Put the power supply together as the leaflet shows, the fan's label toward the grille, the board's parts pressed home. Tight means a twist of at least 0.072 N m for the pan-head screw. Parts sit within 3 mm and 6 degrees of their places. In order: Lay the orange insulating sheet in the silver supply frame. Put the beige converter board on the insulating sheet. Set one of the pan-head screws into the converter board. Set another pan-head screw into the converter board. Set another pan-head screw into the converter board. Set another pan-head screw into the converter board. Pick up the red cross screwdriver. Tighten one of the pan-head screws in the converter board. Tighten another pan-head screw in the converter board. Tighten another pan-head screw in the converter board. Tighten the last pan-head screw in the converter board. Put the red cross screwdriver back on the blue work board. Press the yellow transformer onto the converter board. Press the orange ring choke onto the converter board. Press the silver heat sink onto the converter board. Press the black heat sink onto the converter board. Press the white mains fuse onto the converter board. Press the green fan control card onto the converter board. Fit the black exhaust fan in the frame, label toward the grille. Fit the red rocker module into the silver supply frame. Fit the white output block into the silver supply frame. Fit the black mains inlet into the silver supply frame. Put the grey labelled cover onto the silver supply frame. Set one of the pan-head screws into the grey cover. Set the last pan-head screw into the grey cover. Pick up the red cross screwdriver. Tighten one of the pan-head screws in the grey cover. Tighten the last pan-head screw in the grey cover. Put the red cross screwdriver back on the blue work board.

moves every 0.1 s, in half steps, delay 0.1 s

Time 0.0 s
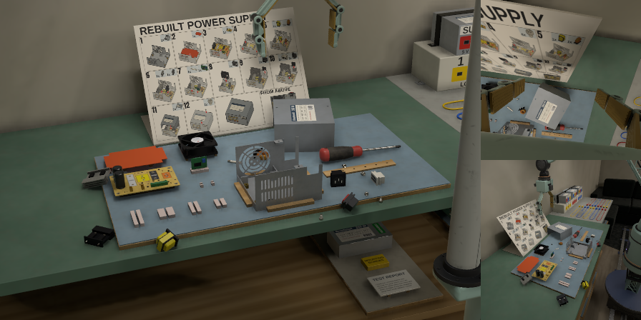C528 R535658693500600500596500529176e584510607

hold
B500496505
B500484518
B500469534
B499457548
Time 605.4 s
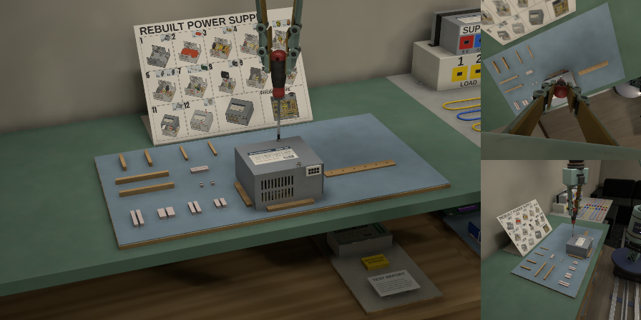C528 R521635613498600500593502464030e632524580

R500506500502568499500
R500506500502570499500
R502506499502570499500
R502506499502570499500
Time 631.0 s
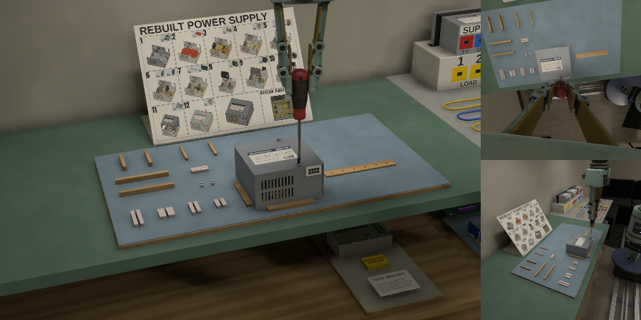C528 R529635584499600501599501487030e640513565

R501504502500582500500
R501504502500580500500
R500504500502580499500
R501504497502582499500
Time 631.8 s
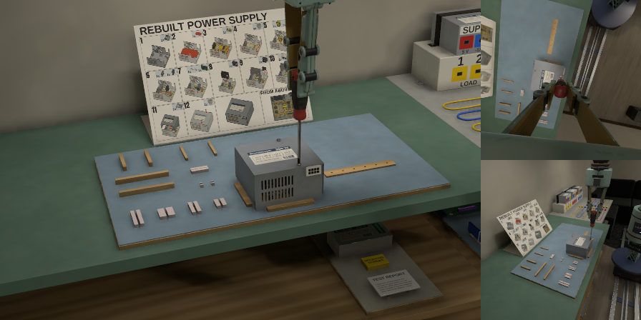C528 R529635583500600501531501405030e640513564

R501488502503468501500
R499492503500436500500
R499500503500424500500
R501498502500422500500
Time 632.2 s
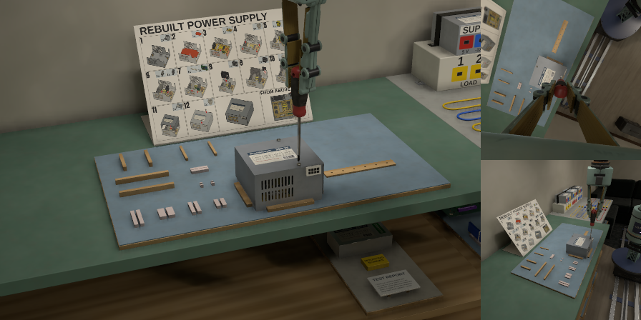C528 R529634584500600501566501425030e640513564

R501498502500422500500
R499500503500422500500
R497500502500422500500
R498500501500422500500
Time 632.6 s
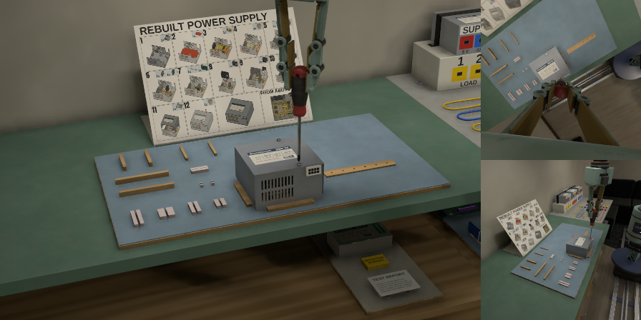C528 R529633584499600501597501475030e641512565

R498500501500422500500
R498500501500422500500
R498498501500422500500
R498498501500422500500
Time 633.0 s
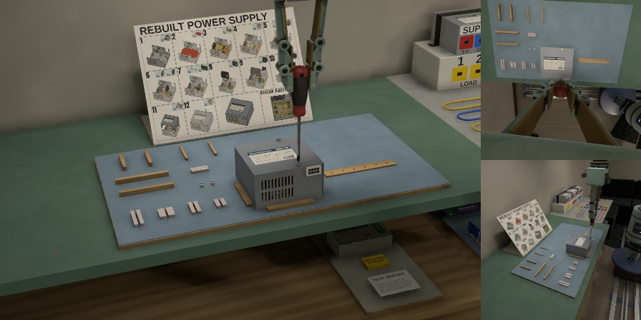C528 R529633584499600500594501535030e641513565

R497500499500420500500
R497500499500422500500
R497500499502422499500
R498498501500422500500
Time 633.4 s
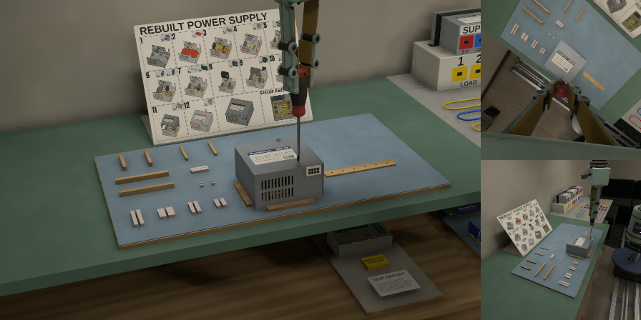C528 R528633584499600500557501582030e640513565

R497500499500422500500
R499500498500422500500
R498500497500422500500
R499500498500422500500
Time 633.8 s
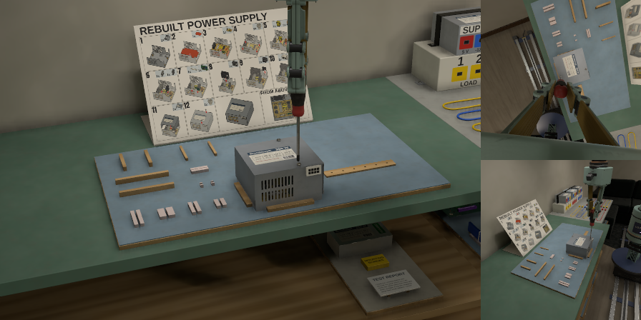C528 R528633584499600499500501600030e640514565

R499500498500420500500
R499500498502422499500
R501500497502422499500
R501500497500420500500
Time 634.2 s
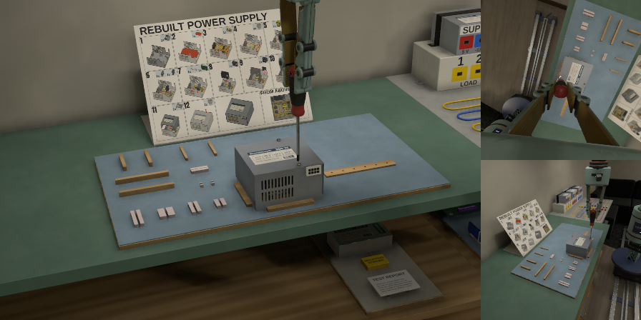C528 R528633583500600499443501582030e639514565

R502500499500418500500
R502500499500418500500
R501500497500418500500
R501500497500420500500
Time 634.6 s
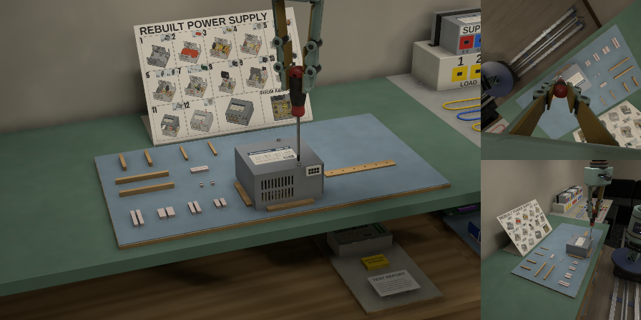C528 R528633583500600500405501533030e639514565

R502500499499420498500
R503500498499418498500
R502504499500438500500
R502512499500470500500
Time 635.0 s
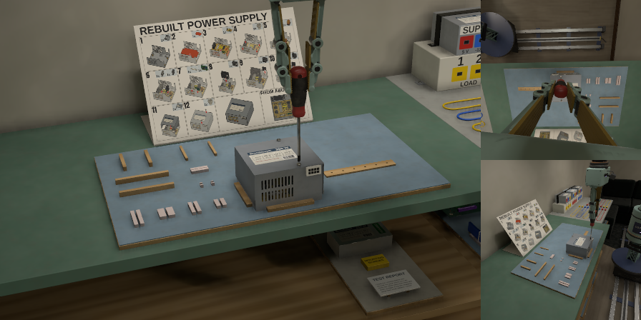C528 R528634583501600500403501477030e639514565

R500514500
R500508500500500500500
hold
hold
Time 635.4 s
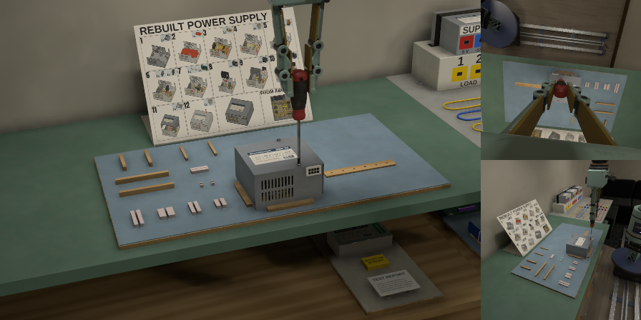C528 R529635583501600500404501473030e639514565

hold
R498504501500534500500
R498504501500568500500
R497504502500580500500
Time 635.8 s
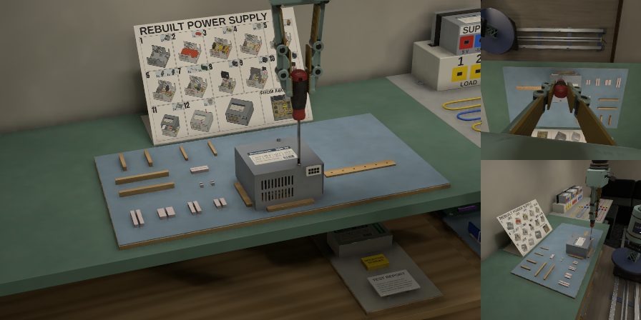C528 R528635583501600500400501498030e638514565

R497504502500582500500
R497504502500582500500
R499504503500580500500
R499504503501580502500
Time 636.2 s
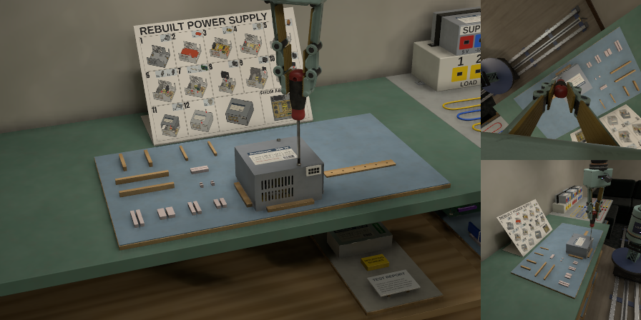C528 R528635583501600499417502556030e638515565

R499504503501582502500
R499504503500582500500
R498504504500582500500
R499504503501582502500
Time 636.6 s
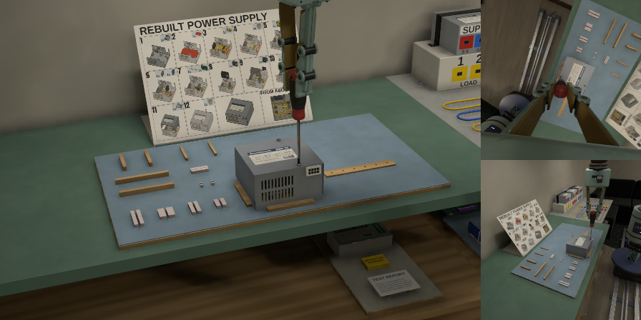C528 R528635583500600499464501593030e638515565

R499504503501580502500
R500504504501580502500
R500504504500582500500
R502504503501582502500
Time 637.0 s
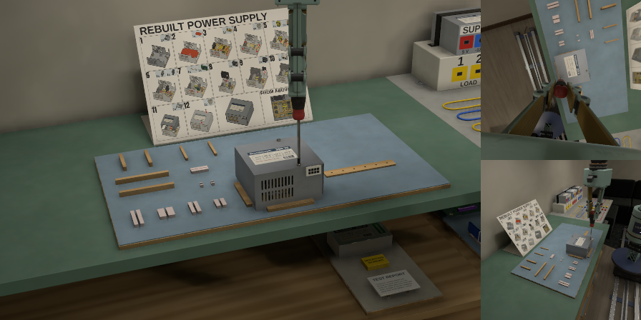C528 R528635584500600499524501597030e639514566

R501504502501582502500
R501504502501582502500
R499504503500582500500
R501504502501580502500
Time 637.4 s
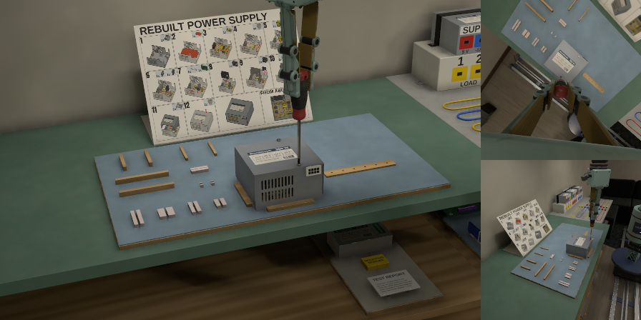C528 R528635584499600500576501565030e640514565

R501504502501580502500
R501504502501582502500
R501504502500582500500
R501504502501582502500
